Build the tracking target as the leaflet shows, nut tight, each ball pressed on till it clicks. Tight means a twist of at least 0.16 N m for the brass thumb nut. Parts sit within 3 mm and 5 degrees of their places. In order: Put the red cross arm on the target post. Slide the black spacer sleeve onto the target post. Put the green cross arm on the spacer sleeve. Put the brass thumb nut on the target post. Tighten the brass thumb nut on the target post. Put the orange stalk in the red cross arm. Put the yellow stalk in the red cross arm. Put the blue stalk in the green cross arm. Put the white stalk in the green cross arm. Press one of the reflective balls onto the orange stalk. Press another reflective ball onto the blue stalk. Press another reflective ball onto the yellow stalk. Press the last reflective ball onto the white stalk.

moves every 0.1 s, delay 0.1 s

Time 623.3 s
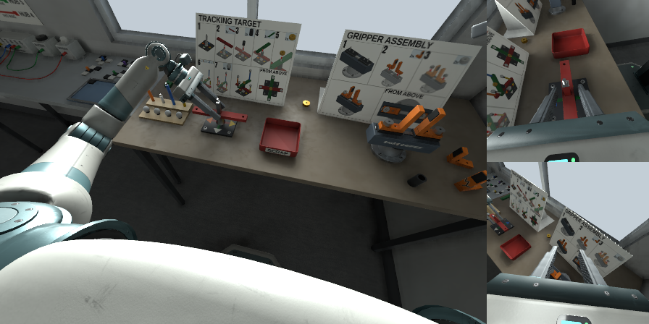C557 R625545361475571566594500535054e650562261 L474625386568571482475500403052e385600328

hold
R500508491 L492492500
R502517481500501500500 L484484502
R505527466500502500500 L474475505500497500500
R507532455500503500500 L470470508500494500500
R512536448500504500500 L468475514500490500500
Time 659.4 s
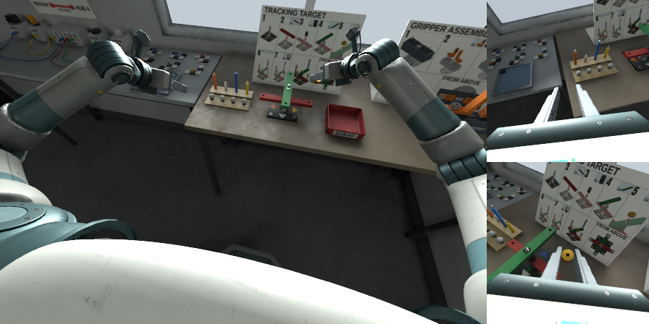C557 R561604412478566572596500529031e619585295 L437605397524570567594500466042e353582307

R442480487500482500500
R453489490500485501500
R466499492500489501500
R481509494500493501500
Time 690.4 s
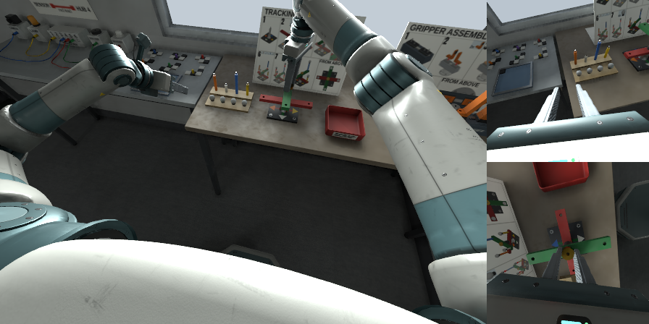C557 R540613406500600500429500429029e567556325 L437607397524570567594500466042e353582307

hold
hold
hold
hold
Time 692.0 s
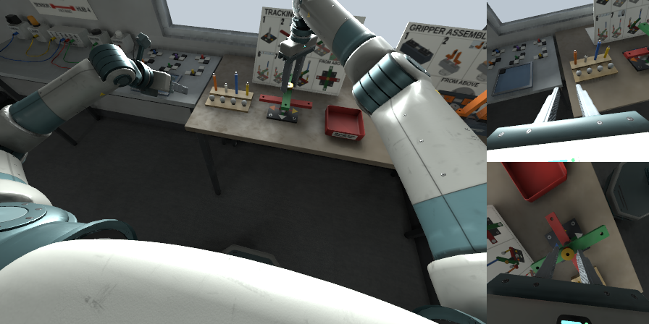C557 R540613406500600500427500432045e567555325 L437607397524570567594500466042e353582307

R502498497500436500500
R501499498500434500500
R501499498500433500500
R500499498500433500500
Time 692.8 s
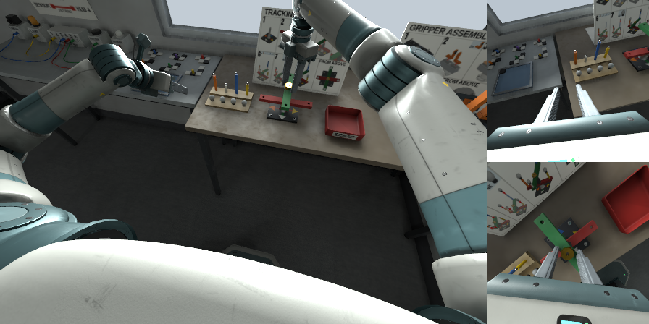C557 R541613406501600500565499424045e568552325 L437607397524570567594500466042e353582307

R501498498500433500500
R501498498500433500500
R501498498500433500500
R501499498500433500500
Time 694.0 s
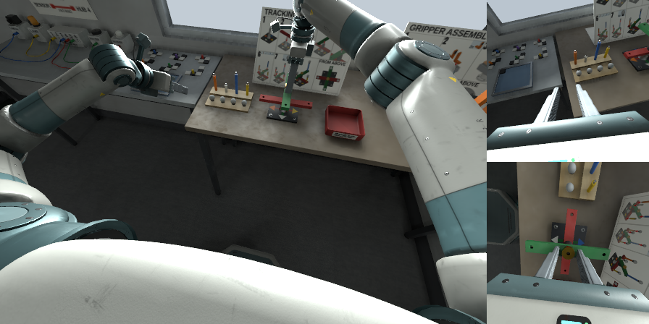C557 R541612406500600500508500600045e570550325 L437607397524570567594500466042e353582307

R501499498500434500500
R501499498500450500500
R501499498500472500500
R501498498500489500500
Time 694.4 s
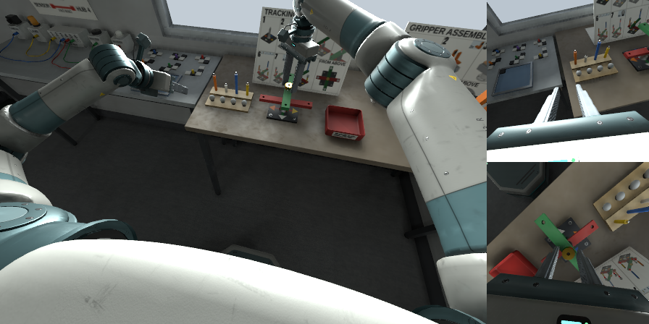C557 R540612406500600500443500582045e570549325 L437607397524570567594500466042e353582307

hold
hold
hold
R501499498500500500479
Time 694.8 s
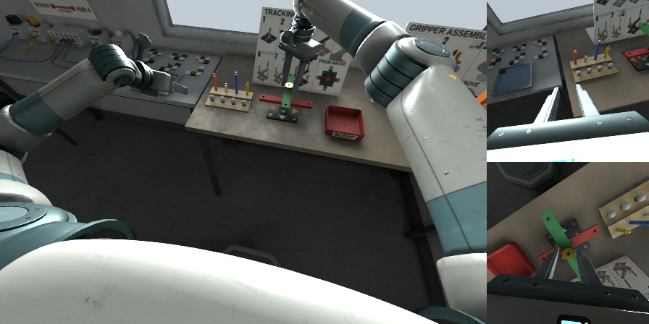C557 R541612406500600500439500579045e570549325 L437607397524570567594500466042e353582307

hold
hold
R501499497
R501499497500508500500
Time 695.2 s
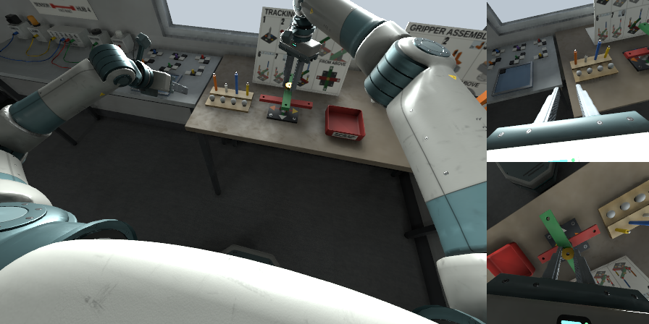C557 R541612406500600500439500579029e570549325 L437607397524570567594500466042e353582307

R501499498500528500493
R501499498500548500504
R501499498500561500500e493506501 Le501501501
R501500498500566500500
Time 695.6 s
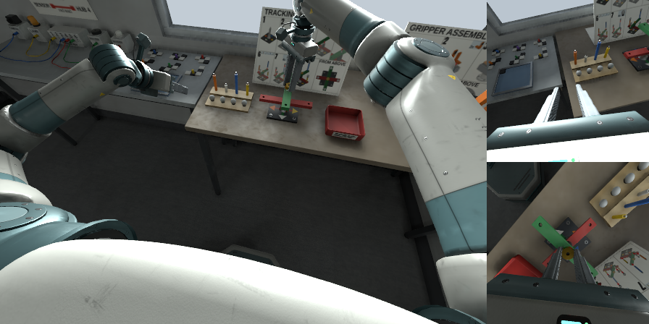C557 R540612406500600500478500598029e569550325 L437607397524570567594500466042e353582307

R501500498500567500500
R501500498500567500500
R501500498500567500500
R501500498500567500500
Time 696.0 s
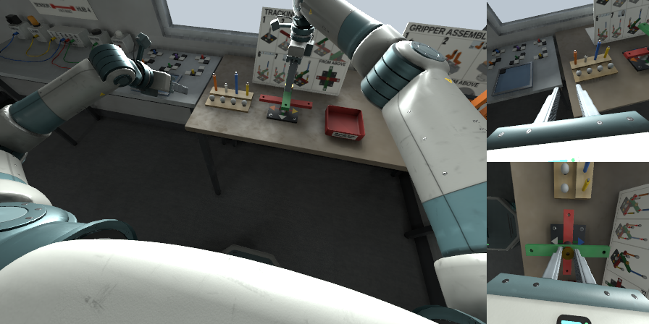C557 R540612406500600500553500585029e569551325 L437607397524570567594500466042e353582307

R501500498500567500500
R501500498500567500500
R501500498500567500500
R501500498500567500500
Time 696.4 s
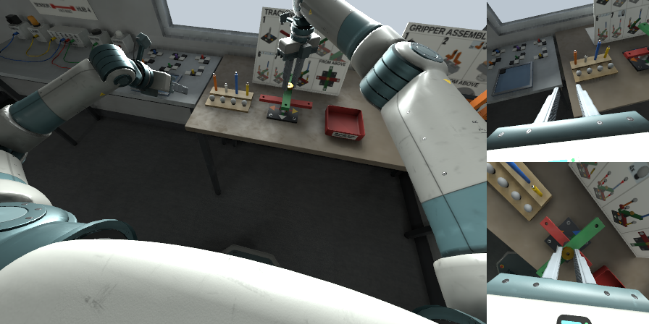C557 R541612406500600500597500523029e568551326 L437607397524570567594500466042e353582307

R501500498500567500500
R501500498500567500500
R501500498500567500500
R501500498500567500500
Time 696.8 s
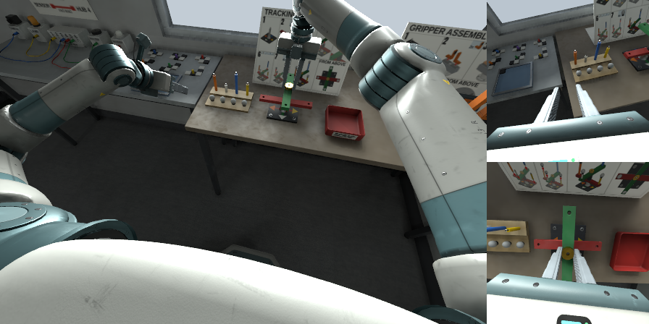C557 R541612406500600500585500447029e568551326 L437607397524570567594500466042e353582307

R501500498500567500500
R501500498500567500500
R501500498500568500500
R501500498500568500500
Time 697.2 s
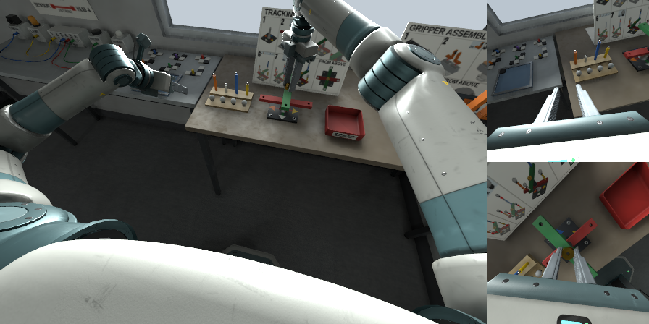C557 R541612406500600500533500405029e568552326 L437607397524570567594500466042e353582307

R501500498500567499500
R501501498500567499500e491506500
R501501498500567500500
R501501498500559500500
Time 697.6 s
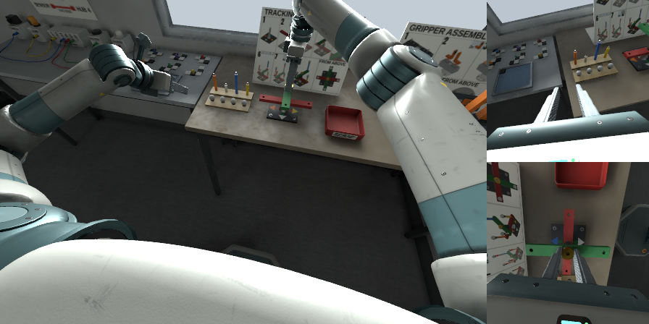C557 R541612406500600500448500415029e567553326 L437607397524570567594500466042e353582307

R501501498500539500500
hold
hold
hold
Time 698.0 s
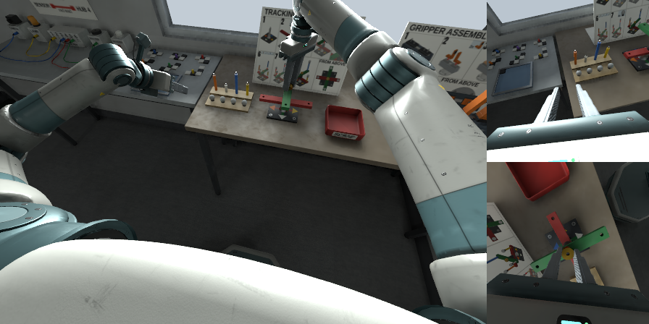C557 R541612406500600500422500437029e567554326 L437606397524570567594500466042e353582307

hold
R501499498
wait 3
R501499498500500500516
hold
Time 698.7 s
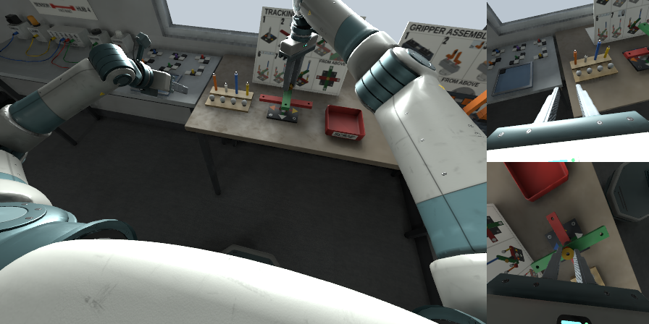C557 R541612406500600500422500437041e567554326 L437606397524570567594500466042e353582307

hold
hold
hold
R500499498500486500500
R501500498500465500500
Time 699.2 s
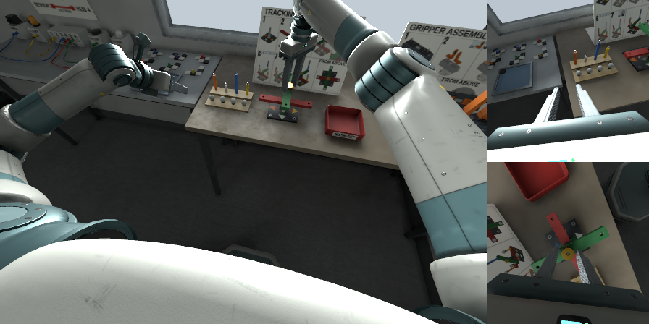C557 R540612406500600499424500435045e567553326 L437606397524570567594500466042e353582307

R501500498500447500500
R501500498501437500500
R501500498501434500500
R501500498500433500500
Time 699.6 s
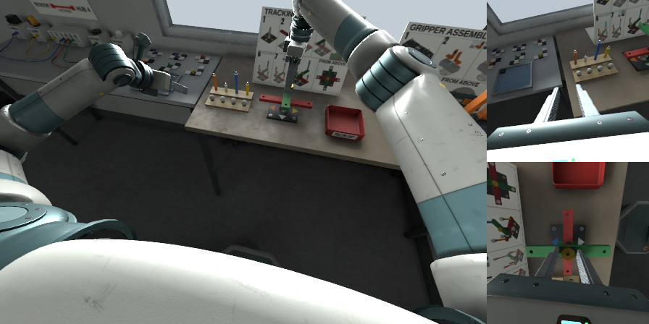C557 R541613406500600500480500402045e568553325 L437606397524570567594500466042e353582307

R500499498500433500500
R500499498500433500500
R500499498500432500500
R501499498500432500500
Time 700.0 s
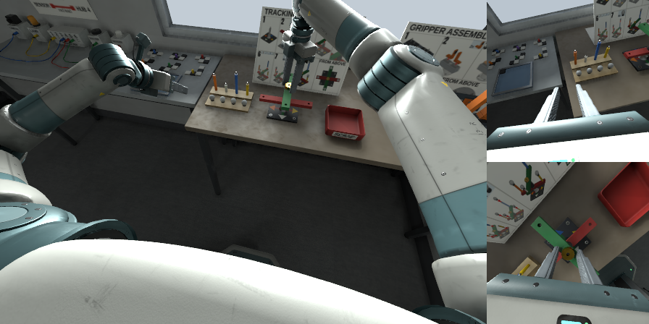C557 R541613406501600500555500417045e568552325 L437606397524570567594500466042e353582307

R501499498500432500500
R501499498500433501500
R500499498500433501500
R501499498500433500500
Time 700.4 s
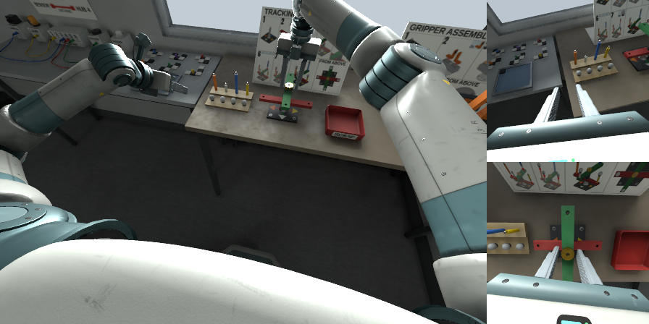C557 R541613406500600500596500471045e568551325 L437606397524570567594500466042e353582307

R501499498500433500500
R500499498500433500500
R500499498500433501500
R501499497500432500500
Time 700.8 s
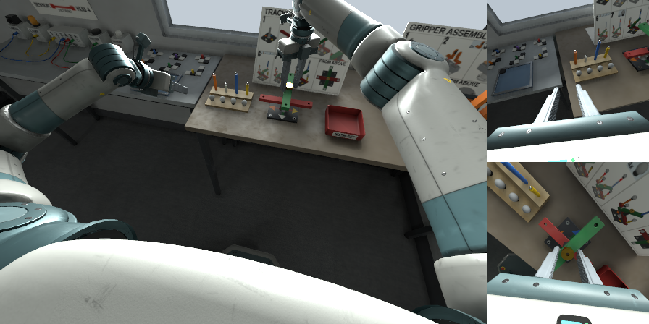C557 R540613406500600500583500556045e568551325 L437606397524570567594500466042e353582307

R501499497500432500500
R501499498500432500500
R501499498500433500500
R501499498500433500500
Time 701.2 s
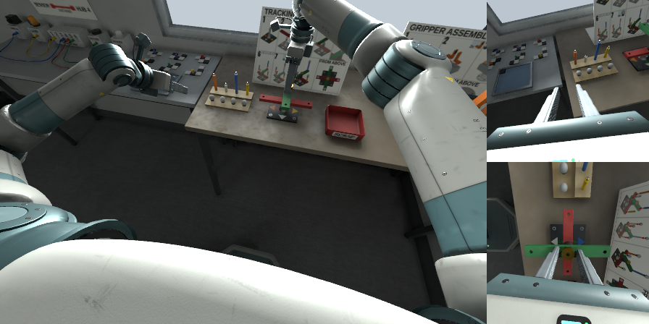C557 R540613406500600500519500598045e569550325 L437606397524570567594500466042e353582307

R501499498500433500500
R501499498500433500500
R501499498500446500500
R500499498500467500500
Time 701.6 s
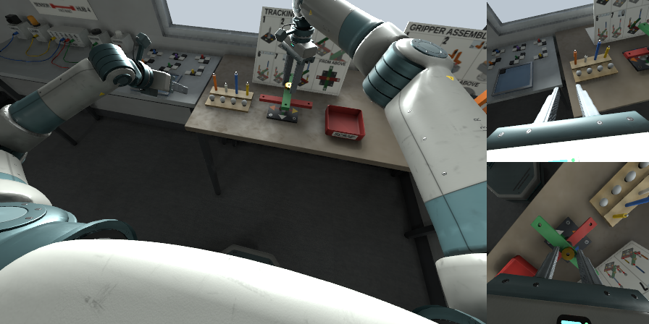C557 R540613406500600500447500585045e569549325 L437606397524570567594500466042e353582307

hold
hold
hold
hold
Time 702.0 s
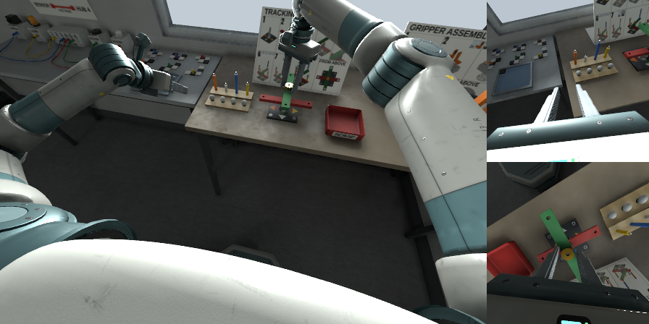C557 R540613406500600500437500577045e569549325 L437606397524570567594500466042e353582307

R501499498500500500479
hold
hold
hold
R501498498500506500500
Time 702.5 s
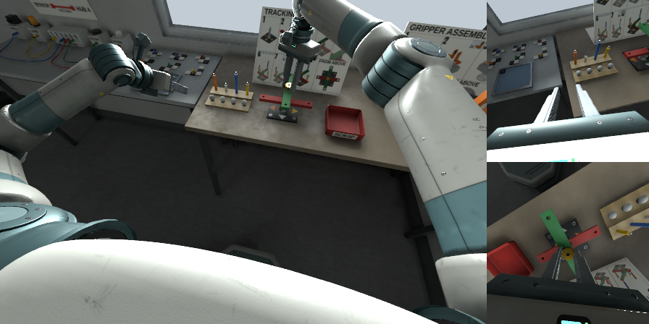C557 R540613406500600500437500577029e568549325 L437606397524570567594500466042e353582307

R501498498500526500493
R501498497500547500504
R501498497500562500500e494505501 Le501501501
R501498498500568500500
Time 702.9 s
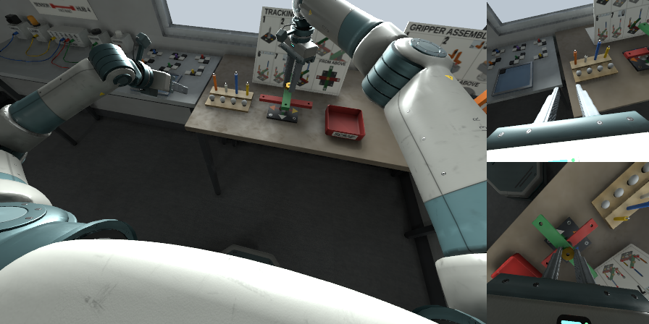C557 R540613406500600500475500597029e569550325 L437606397524570567594500466042e353582307

R501498498500570500500
R501498498500571500500
R501498498500571500500
R501498498500572500500
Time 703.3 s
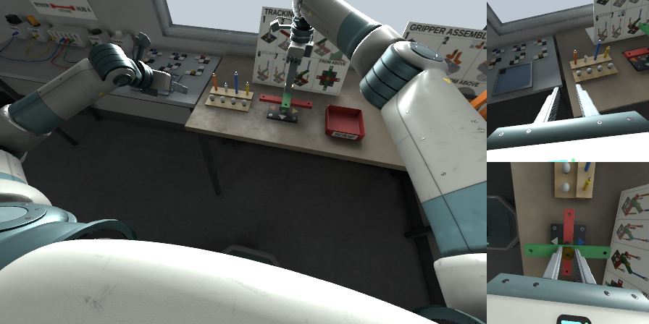C557 R540613406500600500553500584029e568551325 L437606397524570567594500466042e353582307

R501498498500571500500
R501498498500571500500
R501497498500571500500
R501497498500571500500
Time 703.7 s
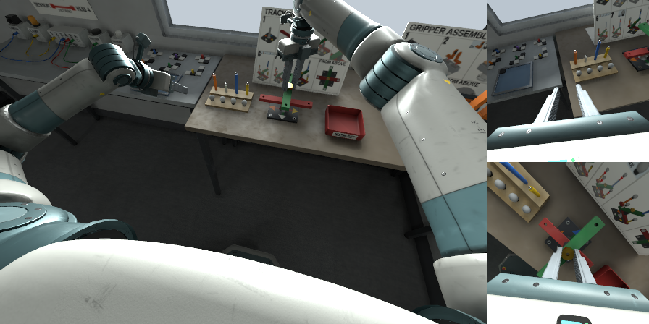C557 R540613406500600500598500518029e568551325 L437606397524570567594500466042e353582307

R501497498500571500500
R501497498500571500500
R501497498500571499500
R501497498500569499500
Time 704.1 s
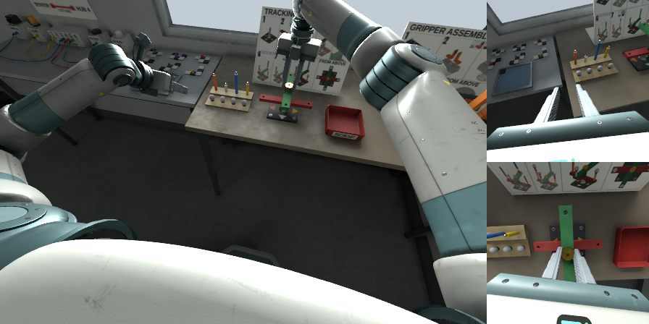C557 R540613406500600500580500439029e569552325 L437606397524570567594500466042e353582307

R501497498500560499500
R501497498500548500500
R502497498500534500500
R502497498500523499500
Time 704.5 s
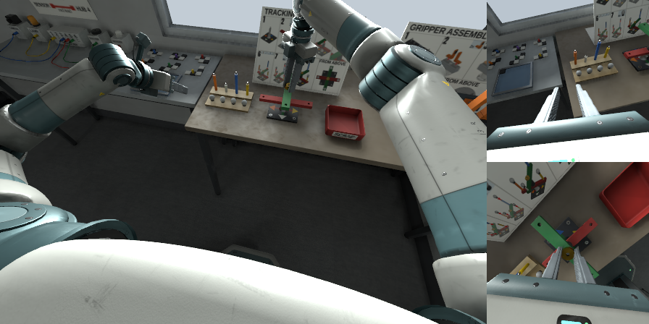C557 R540613406500600500531500405029e568552325 L437606397524570567594500466042e353582307

R502497498500514499500
hold
hold
hold
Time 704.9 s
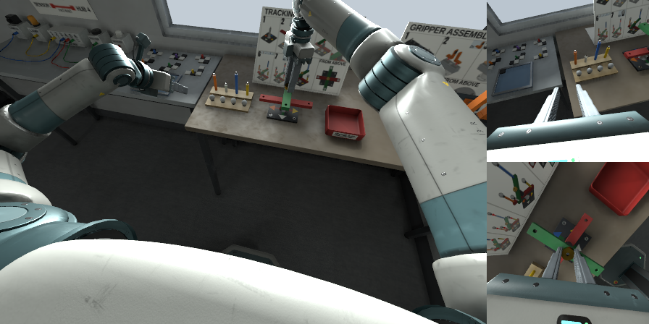C557 R541613406500600500520500402029e568552325 L437606397524570567594500466042e353582307

R501497498500500500515
hold
hold
R500499497
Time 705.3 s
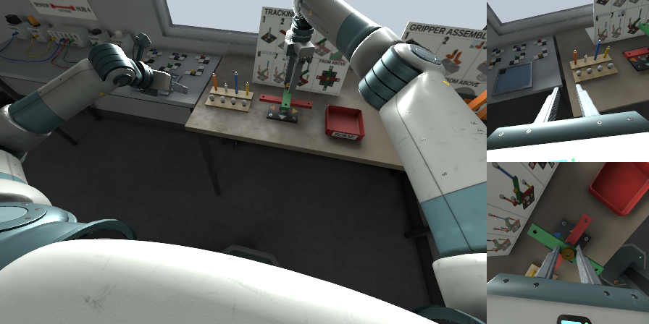C557 R541613406500600500520500402044e568552325 L437606397524570567594500466042e353582307

hold
hold
R501497498 L502499500500500500492
R501487498 L507502508501502500500
R502476498 L514505519501503500500
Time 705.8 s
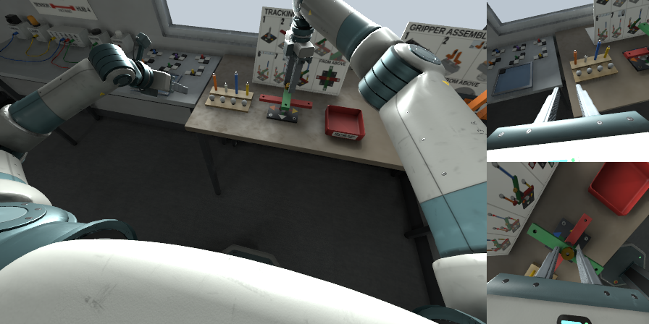C557 R541613406500600500520500402044e568552325 L437607397524570567594500466042e353582307

R507471498501497498500 L523509533502505500500
R515472496501494496500e502490500 L531510544502506499500
R530479494502490493500e518495497 L536509551502507499500
R544485490503488491500e536497494 L538507553502507499500
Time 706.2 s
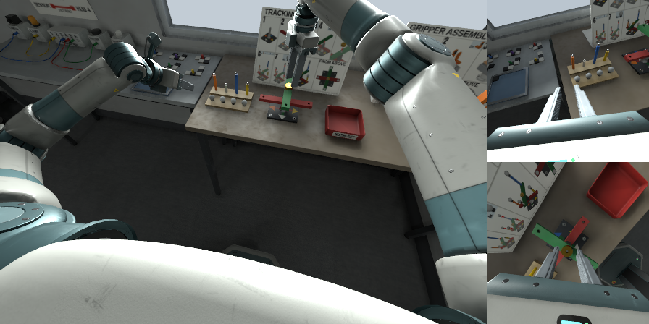C557 R543603406503600501524500403044e571547325 L445610409529569566592500460034e364589316

R558491486504485489500e554501487 L537506551503507500500
R565494480505483488500 L535506547503506500500
R567497475505482488500 L527507537503505500500
R566497472506481488500 L519507527502504499500
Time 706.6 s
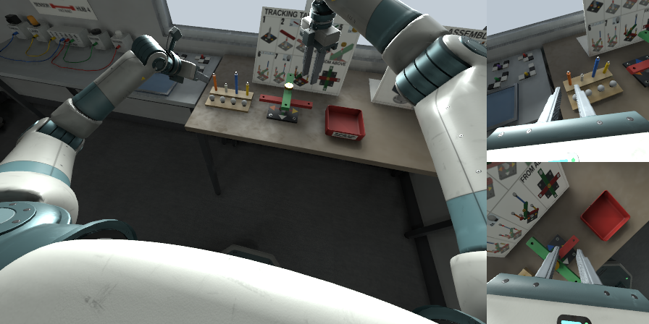C557 R559601402514599506538501408044e586547321 L456613424534568565589500454034e374592324

R563497469507481488500 L510506514
R561497467507481488500
R559496465508481489500
R558497464508481490500
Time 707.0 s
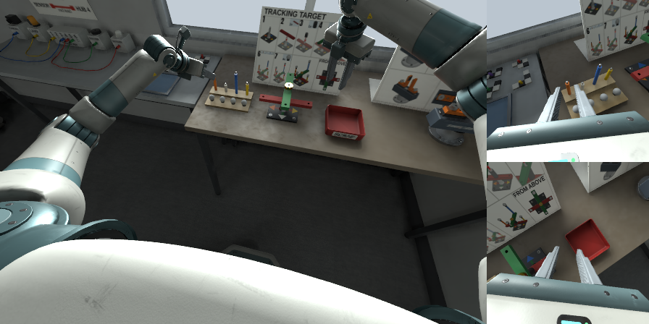C557 R583600391526594521560501420044e616549306 L461615431537567564587500450034e380594328

R556498463509481490500
R554499462509482491500
R552501462510482491500
R551503462511481492500 L500498499
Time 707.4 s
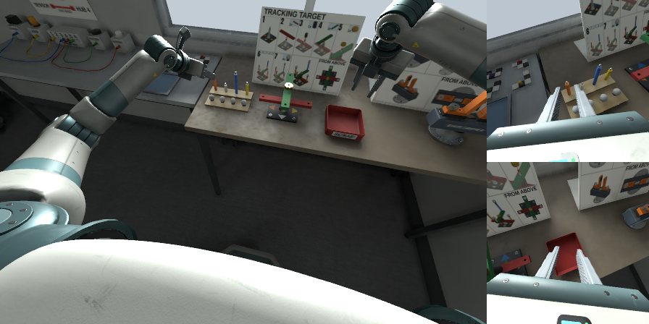C557 R601599379531588537576501435044e637551286 L461615431537567564587500450034e380594328

R550507464511481492500
R550508466512481493500
R547510469511482494500
R544508473511483495500
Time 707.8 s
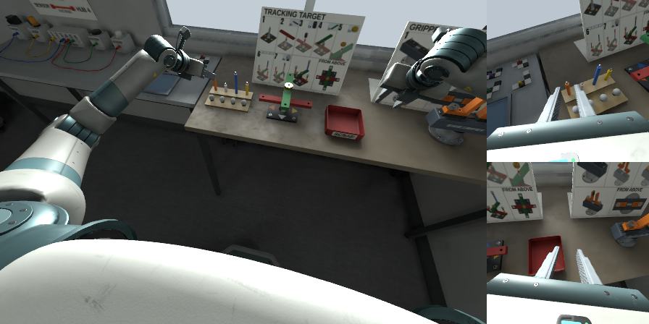C557 R618602368528579555589500454044e652555259 L461615431537567565587500450034e380594328

R535506479509487497500e520503439
R526503484507490498500e513498454
R514501491e507497474
R506499496502497499500e503501488
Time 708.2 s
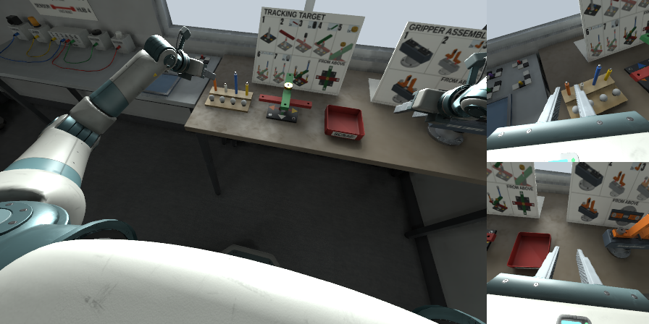C557 R629604361522571566595501468044e657555241 L461615432537567565587500451034e380594329

Re500502499
R500499499
hold
hold
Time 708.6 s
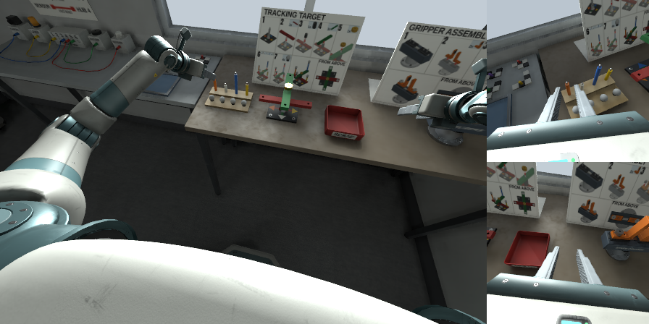C557 R630604360521571567595500469044e657556240 L461615432537567565587500451034e380594329

hold
hold
R498499500
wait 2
R499499500
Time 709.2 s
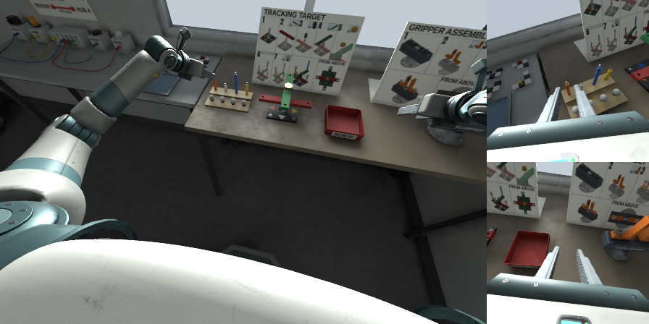C557 R630605360522571567595500469044e657556241 L461615432537567565587500451034e380594329

hold
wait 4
L503506505
L507514511
L509519516
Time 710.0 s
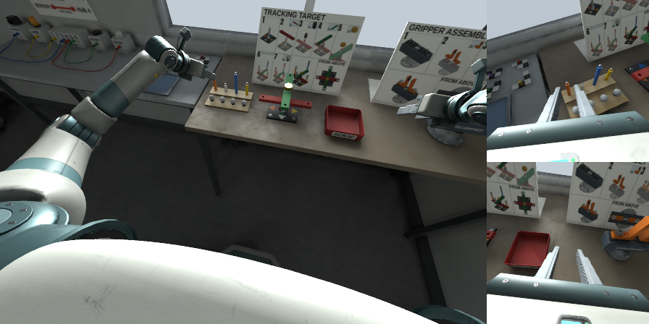C557 R630604361522571567595500469044e657556241 L462617433537567565587500450034e381595329

L509520517
L509517515
L507515512
L505509508
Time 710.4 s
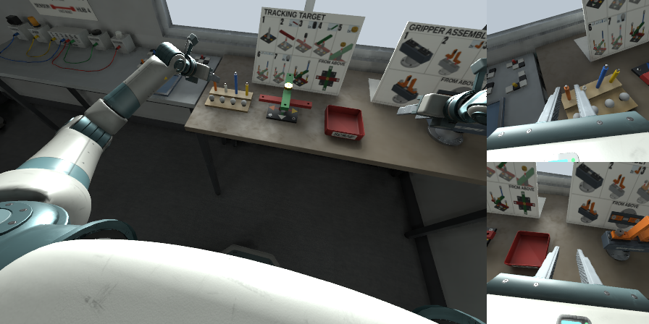C557 R630605361521571567595500469044e657556241 L465623439537567564587500450034e387597331

hold
hold
hold
hold
L499499499500500500466
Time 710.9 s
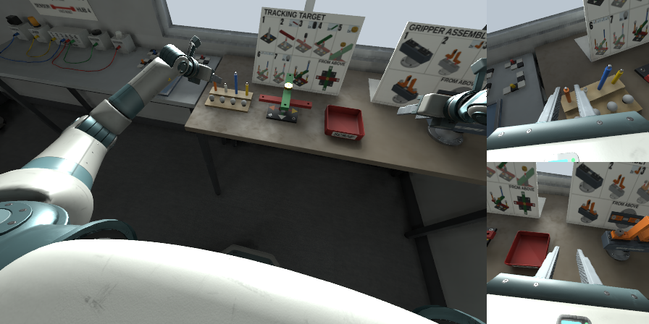C557 R630605361521571567595500469044e657556241 L465625440537567565587500451034e388598332

hold
hold
hold
hold
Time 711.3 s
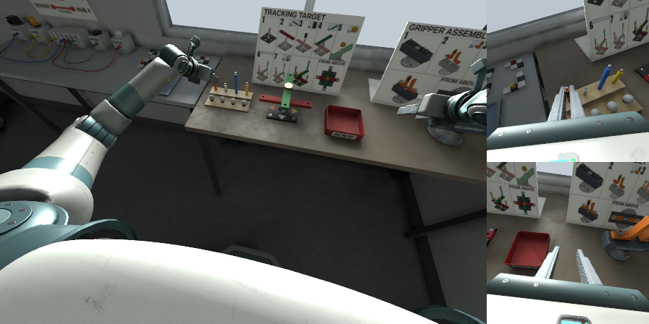C557 R630605361521571567595500469044e657556241 L465625440537567565587500451010e388598332

hold
L500491499
L500483498
L501473496500501500500
L503468493500502500500
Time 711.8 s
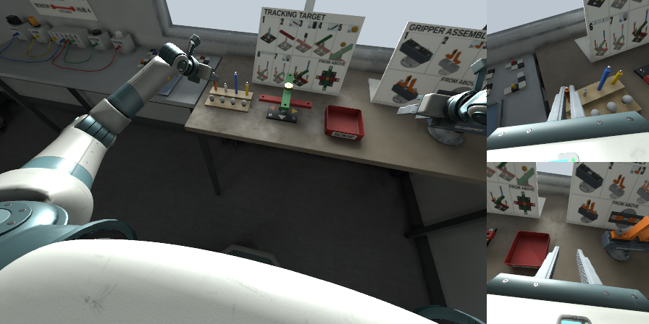C557 R630605361522571567595500469044e657556241 L465622440537567565587500451010e388596332

L507466485500503500500
L513467476500504500500
L523473467500505500500
L534479462500506500500
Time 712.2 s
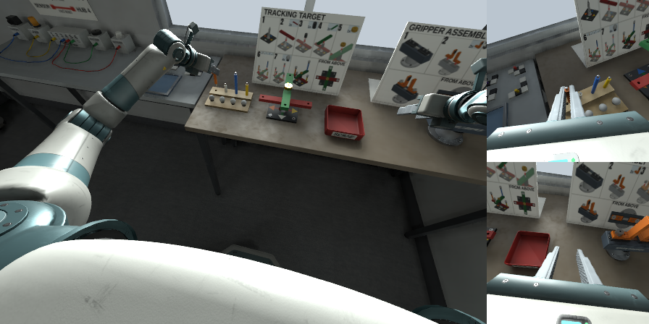C557 R630605361521571567595500469044e657556241 L468611434539567563585500448010e386593333

L546488462500508500500
L555494466500509500500
L561497473499510500500
L564497478500510500500
